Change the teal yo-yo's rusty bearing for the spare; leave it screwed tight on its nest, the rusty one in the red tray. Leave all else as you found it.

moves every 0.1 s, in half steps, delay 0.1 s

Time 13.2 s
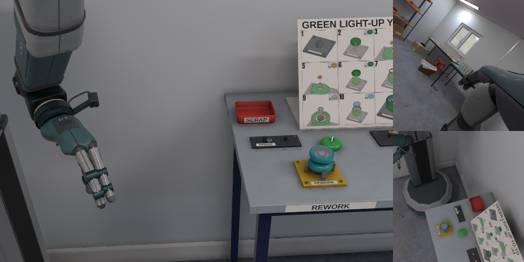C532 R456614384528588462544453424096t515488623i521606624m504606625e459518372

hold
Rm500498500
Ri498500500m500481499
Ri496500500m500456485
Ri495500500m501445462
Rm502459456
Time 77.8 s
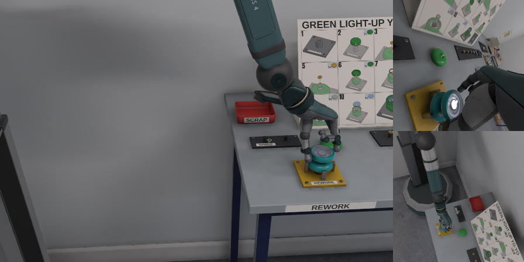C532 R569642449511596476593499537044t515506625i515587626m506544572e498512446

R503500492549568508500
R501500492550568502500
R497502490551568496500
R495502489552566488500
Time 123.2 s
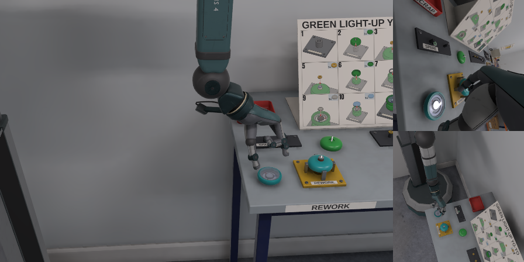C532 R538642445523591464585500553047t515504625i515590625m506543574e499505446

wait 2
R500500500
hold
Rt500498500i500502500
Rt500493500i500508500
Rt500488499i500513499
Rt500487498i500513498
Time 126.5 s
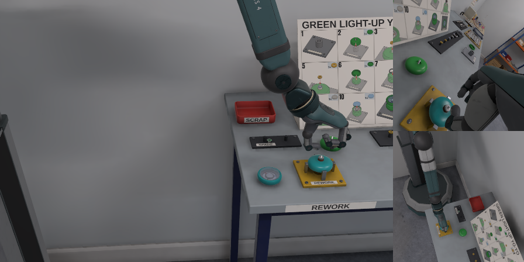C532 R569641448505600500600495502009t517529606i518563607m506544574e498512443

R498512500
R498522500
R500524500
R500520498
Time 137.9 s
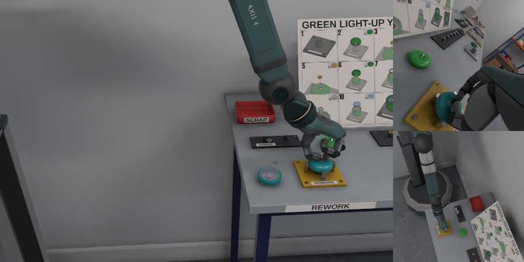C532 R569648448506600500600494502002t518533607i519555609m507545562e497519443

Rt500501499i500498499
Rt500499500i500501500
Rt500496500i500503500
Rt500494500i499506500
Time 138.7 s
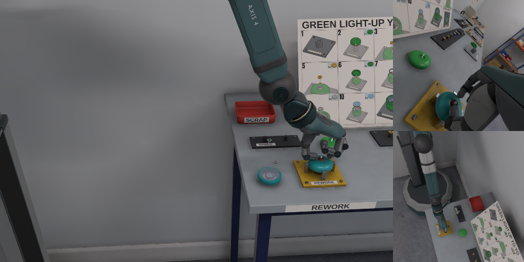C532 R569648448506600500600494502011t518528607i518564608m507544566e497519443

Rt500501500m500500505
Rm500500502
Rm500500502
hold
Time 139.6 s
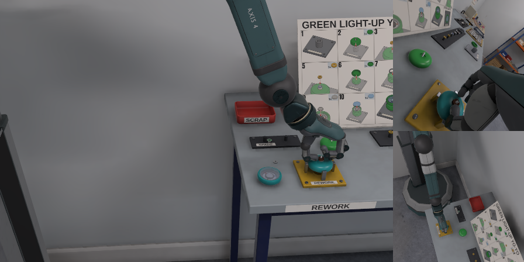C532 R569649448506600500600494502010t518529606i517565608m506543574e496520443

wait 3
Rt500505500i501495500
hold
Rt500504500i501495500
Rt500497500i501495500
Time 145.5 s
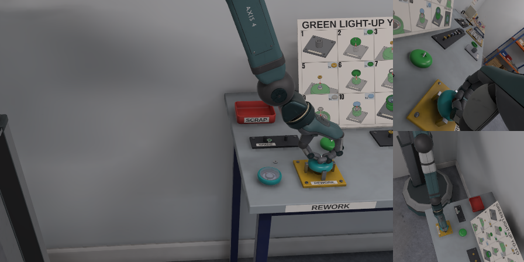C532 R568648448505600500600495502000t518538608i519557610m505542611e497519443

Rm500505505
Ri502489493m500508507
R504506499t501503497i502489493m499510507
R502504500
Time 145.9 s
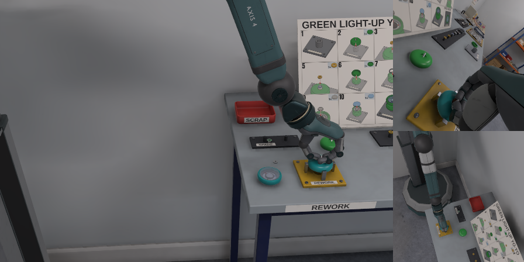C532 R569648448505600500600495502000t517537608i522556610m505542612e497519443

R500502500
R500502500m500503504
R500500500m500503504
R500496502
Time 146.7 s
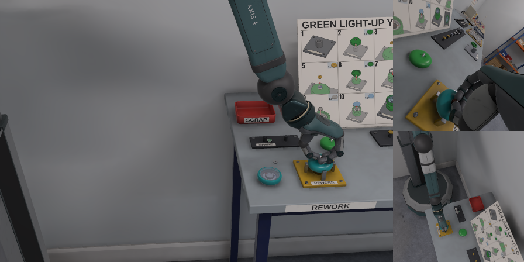C532 R568647448505600500600495502000t518536609i520555610m505544614e497518443

hold
R502498502
R502494502
R502492502
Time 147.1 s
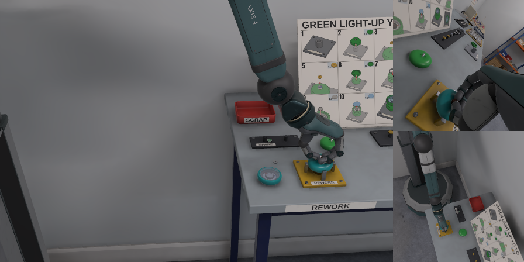C532 R568647448505600500600495502000t518536609i520555610m505544614e497518443

R502490502
R502486502
R504484500m499503504
Ri500492495
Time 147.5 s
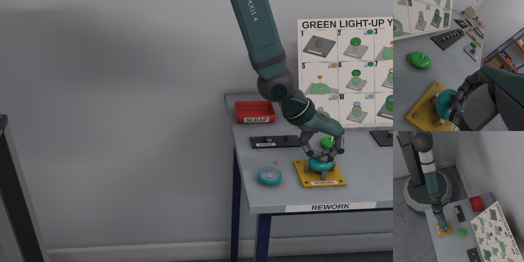C532 R568645448505600500600495502000t517536609i520555610m505546616e497516443

Rm499502503
Rm499503503
Ri501494497m500503503
Rm500501502
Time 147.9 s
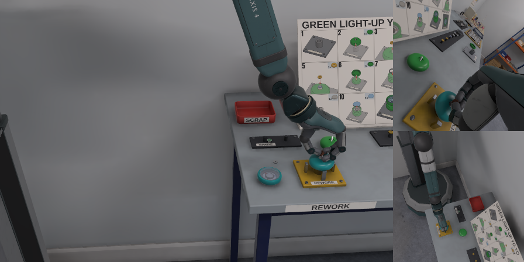C532 R569644448506600500600494502001t517536609i519554608m504549620e498515443

R498502500
R498506502
R498508502m501501500
R498510500
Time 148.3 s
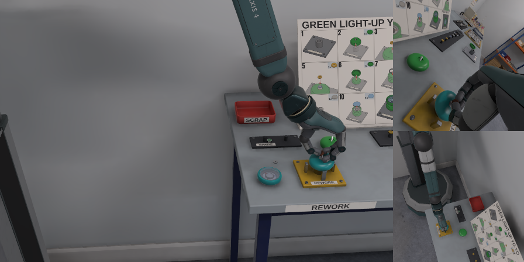C532 R569644448506600500600494502001t518536609i519554608m504549621e498515443

R498512500m501502502
R498516502m501503503
Ri501497499m501504504
R498514502i500497499m500505504
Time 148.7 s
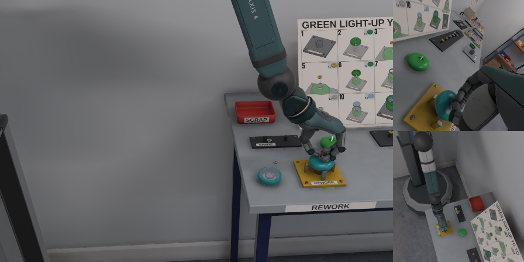C532 R569645448506600500600494502000t518536609i519553608m505548620e497516443

hold
hold
hold
R498512502
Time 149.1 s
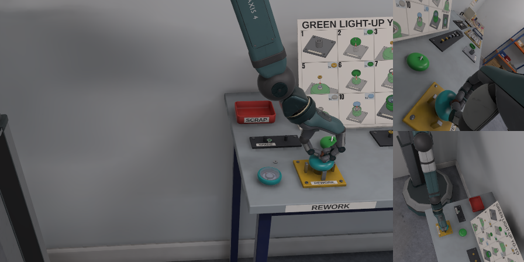C532 R569645448506600500600494502000t517536609i519554608m505548620e497516443

R498508502
R498506502
R498504502
hold
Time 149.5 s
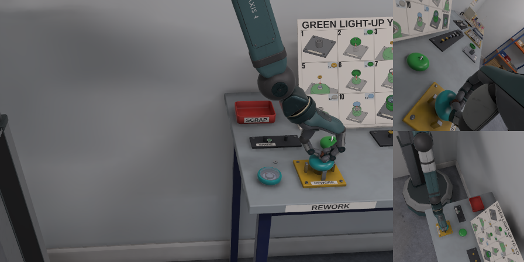C532 R569645448506600500600494502001t517536609i519554608m505549621e498515443

R500504500m500502501
R500504498m499502502
Rm499503502
R500504498m499504503
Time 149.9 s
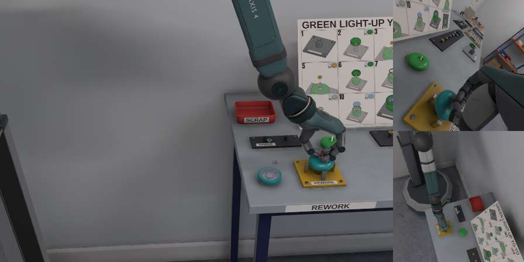C532 R568645448506600500600494502001t517536609i519554608m504549621e498515443

Rm499505503
Rm500506503
hold
hold
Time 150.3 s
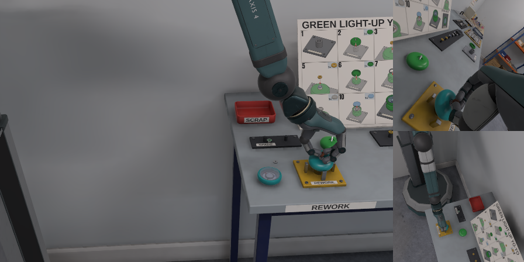C532 R569645447506600500600494501001t517536609i519554608m504550622e498515443

Rm501498499
Rm501495497
Ri500497499m501492496
R500498502m500496498
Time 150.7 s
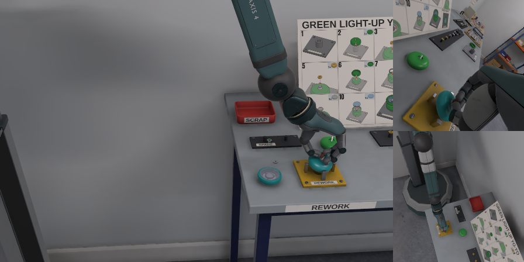C532 R568645447506600500600494501002t517536609i519554608m504552623e498515443

R500496502m500499500
R500496502
R500496502
R500496502m500501500
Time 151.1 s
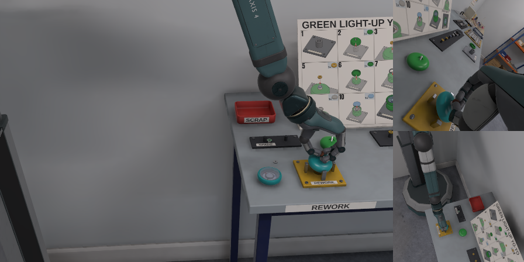C532 R568644448506600500600494502001t517536609i519555608m504549622e498515443

R500496502
hold
hold
hold
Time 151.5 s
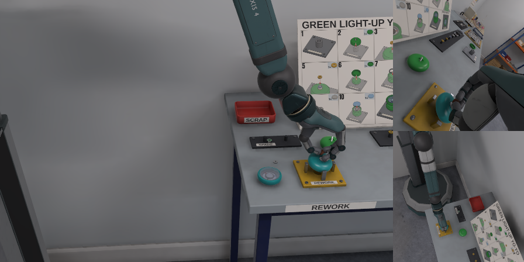C532 R568644448506600500600494502001t517536609i519555608m504550622e498514443

R500496500t501503497
R500492500
R500488500
R500484500
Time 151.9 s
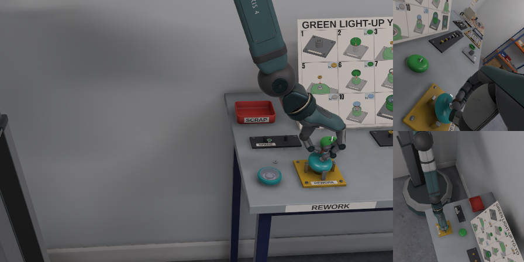C532 R568642448506600500600494502001t517536609i519555608m504550622e498512443

R500482500
R500482500
R500488500
hold
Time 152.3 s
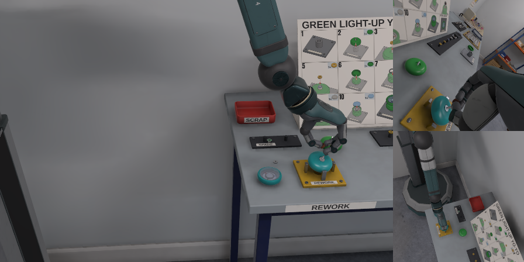C532 R568639448506600500600494502001t517536609i519555608m504550622e498509443

hold
hold
R490492515498496498500
R480484534497490492500
R467488556496484485500
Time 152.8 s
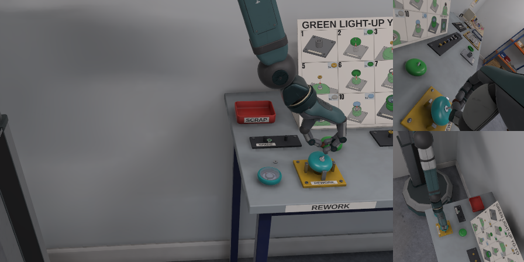C532 R567637450507600500600493504001t517536609i519555608m504550622e499506445

R452498577494478481500
R449502584495476479500
R449504586495474479500
R449504588495474479500
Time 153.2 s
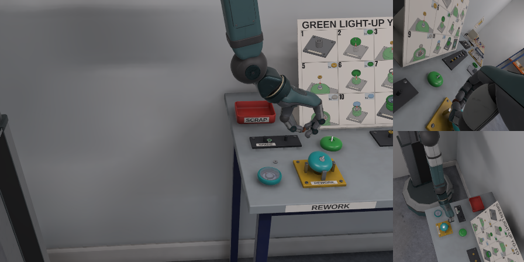C532 R559637464520598498596481519001t517536609i519555608m504550622e498505453

R448506592495472479500
R452508595494472481500
R456510597494472483500
R461514600494470487500
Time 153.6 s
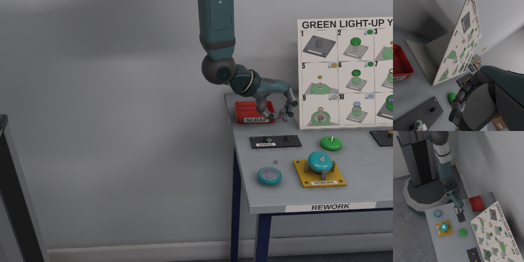C532 R548638486536593500585467542001t517536609i519555608m504550622e494511469

R467516603491470491500
R471518603491470493500
R474518598491472495500
R476516580491476495500
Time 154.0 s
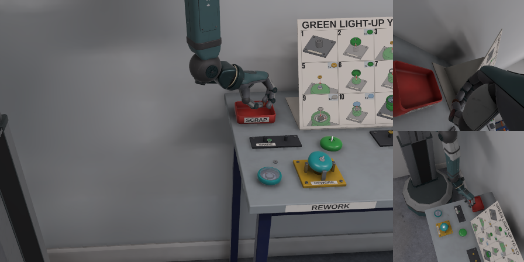C532 R542641505542591502572465559001t517536609i519555608m504550622e489515478

R482510560495482495500
R490506533
R497500512500498500500
hold
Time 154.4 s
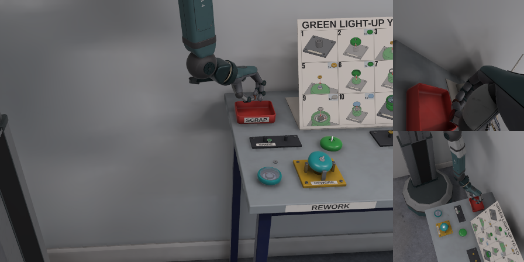C532 R539643518545589503563466570001t518536609i519555608m504550622e485518485

hold
R506512503490494501500
R511524505479490504500
R513532506477488503500
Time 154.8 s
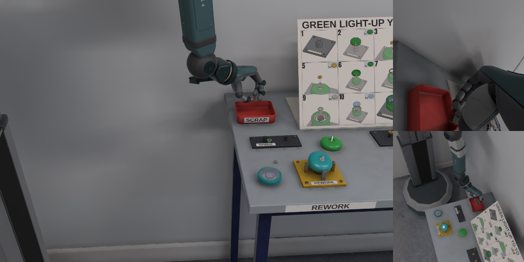C532 R540645518544590499561470573001t518536609i519555608m504550622e485519485

R511536505479488504500
R506534503485492504500
R504530502491496505500
R502526500
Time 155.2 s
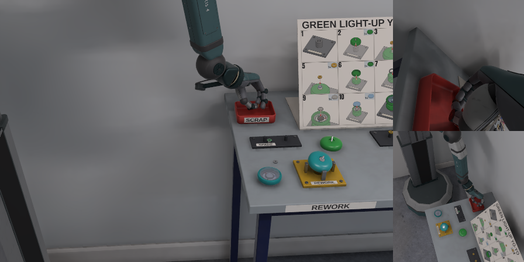C532 R541652519542590491556482581001t518536609i519555608m504550622e483524484

R500522500498500502500
hold
R498504500
R498502500i500498499
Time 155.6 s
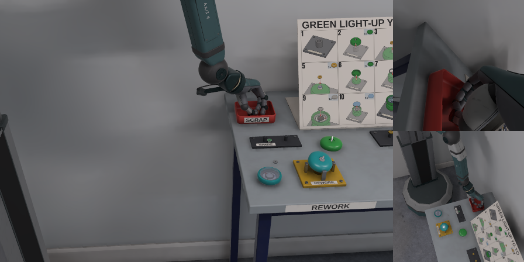C532 R542656519541591489556484581001t518536609i519555608m504550621e482528484

Rm500500501
Rt500502498
Rt500501499i500499500
Rt500499500i500501500m500500499
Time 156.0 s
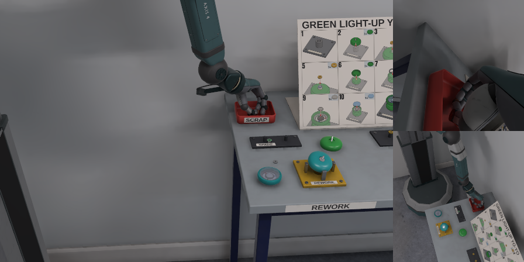C532 R542656519541591490556484581001t517536609i519555608m504550622e482528484

Rt501496500i500503500
Rt501494500i499505500
Rt500494499i499506500m502489476
Rt499498498i499504500m502491462
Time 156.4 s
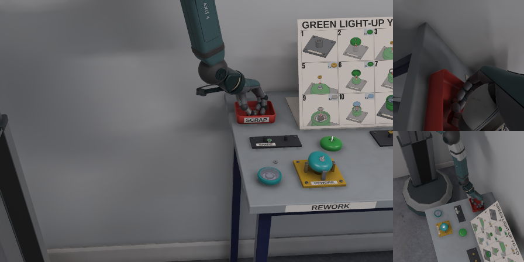C532 R542656519541591489556484581006t518533609i519557608m504550621e482528484

Rt499501498m501497464
Rt499503499m500503480
Rm500500494
Rm500500496
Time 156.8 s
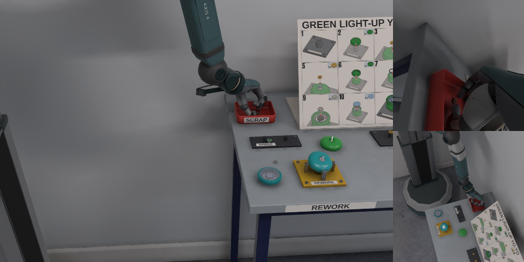C532 R541656519540591489556484581006t517531607i518561608m506542580e482528484

Rt501500500m500501496
hold
R500496500502502500500t501497500i500503500
R500476500506504501500
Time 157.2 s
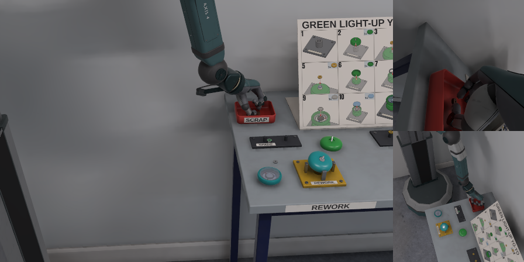C532 R542656519541591489556484581005t517533607i518561608m506543575e482528484

R500452496512510501500
R503434488518516502500
R505430478522520505500
R509448457521526507500
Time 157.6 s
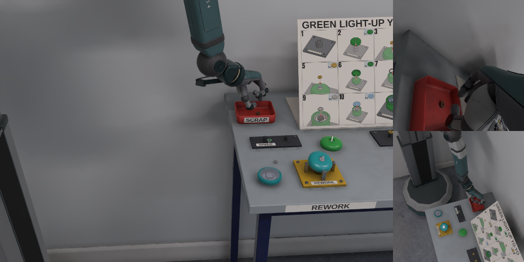C532 R542645518539592496564477574009t518530607i518564608m506543575e486515484

R514474437519528510500
R517490428517530510500
R517496424515530510500
R520498422515530512500
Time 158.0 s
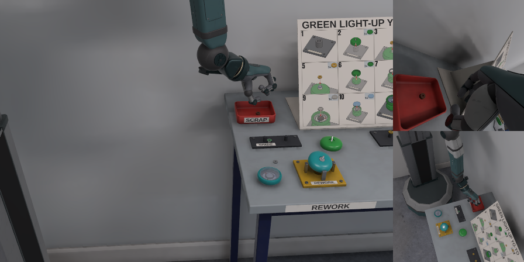C532 R544640507533595501577473557009t518530607i518564608m506543575e490511479

R524498418513530512500
R527500411511530511500
R534500405509530511500
R542498402506530513500
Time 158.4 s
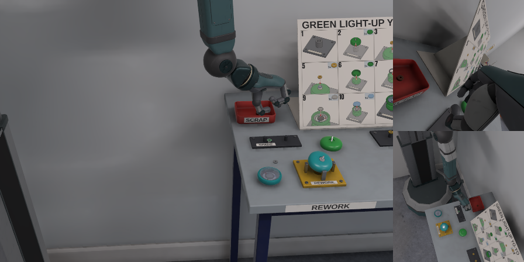C532 R549639487524597504592476532009t518530607i518564608m506543575e495508465

R546498401503526512500
R550498401498522514500
R552500402498520514500
R552500404498518514500
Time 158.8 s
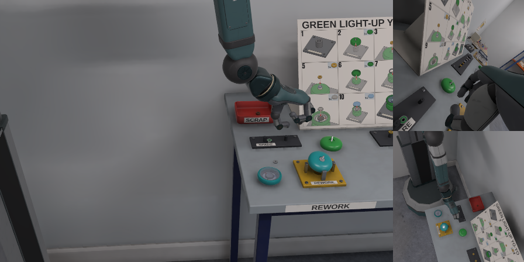C532 R558639469516599503598484515009t518530607i518564608m506543575e498507455

R549500409498516514500
R539504426499514510500
R527510447499510506500
R514508471
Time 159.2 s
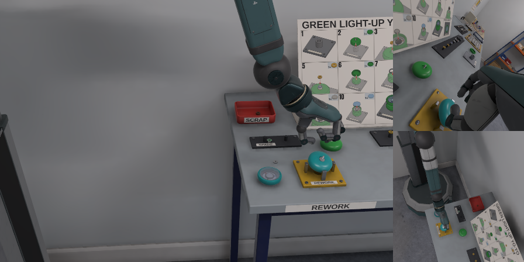C532 R568640449506600501600494502009t518530607i518564608m506543575e498511443

hold
hold
hold
R500512500
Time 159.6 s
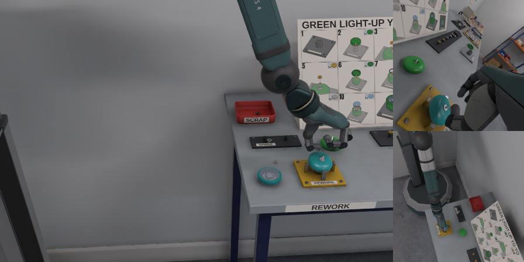C532 R570641447505600500600495501009t518530607i518564608m506543575e498511442

R500524500
R498526500
R500520500
R500516500
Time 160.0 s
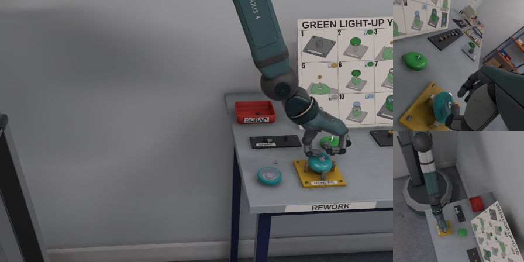C532 R569645447505600500600495501009t518530607i518564608m506543575e497515442

R500514500
R498510500
hold
hold
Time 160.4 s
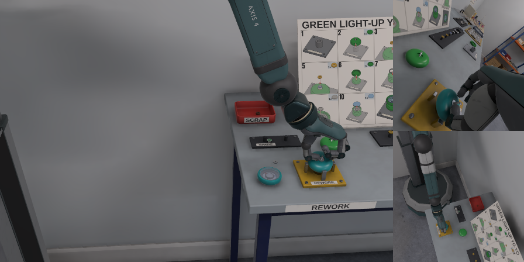C532 R569648447505600500600495501009t518530607i518564608m506543575e497519442

Rt499505500i500495500
hold
Rt500504500i501495500
Ri501494500
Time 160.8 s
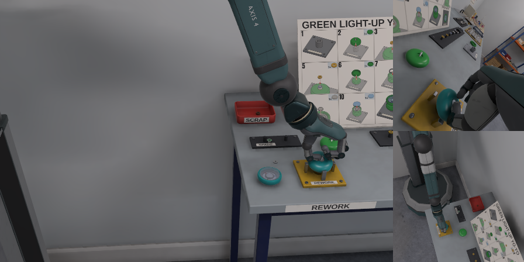C532 R569648447505600500600495501002t517534607i518560608m506543575e497519442

hold
Rt500502500i500494500
Rt500502500i500495500
Rt500503500i500496499
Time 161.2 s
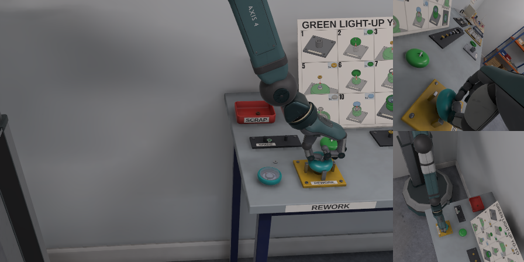C532 R569648447505600500600495501000t518536607i519554609m506543574e497519442

Rt500499499i500499499
Rt500501498i500497498m500500499
Rt501502497i501496497m500500497
Rt501503498
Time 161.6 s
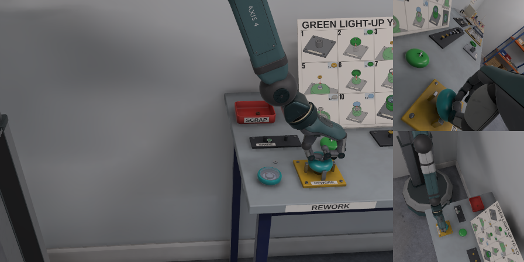C532 R569648447505600500600495501000t518536605i519552608m506543573e497519442

Rt501504499i501496498m500500497
Rm500500497
Rm500500497
Rt500504499m500500497
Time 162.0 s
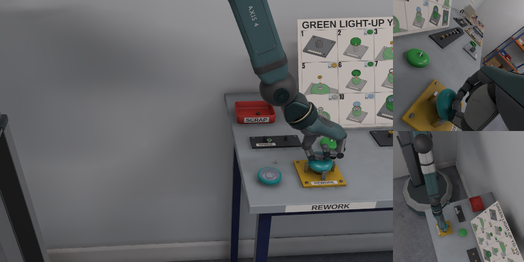C532 R569648447505600500600495501000t518537606i520551607m506543569e497519442

Rm500500497
hold
R504498499500500502500m500500497
hold
